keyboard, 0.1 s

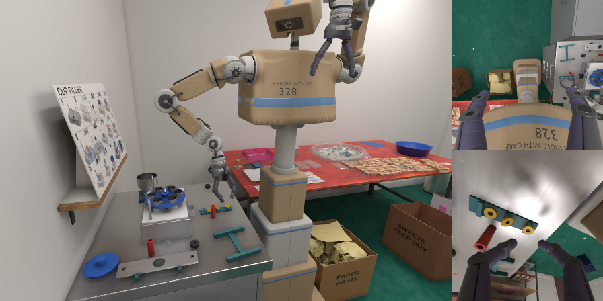R 5 480 854, 22 94 -28, 78 0 63, 35, tips 0 -26 146, 0 25 146. L 350 -30 771, 0 100 0, -97 0 -25, 126, tips 0 75 146, 0 -74 147. Base. Camera 1409, 0 30 95, 100 0 0

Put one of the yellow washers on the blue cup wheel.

R> f8
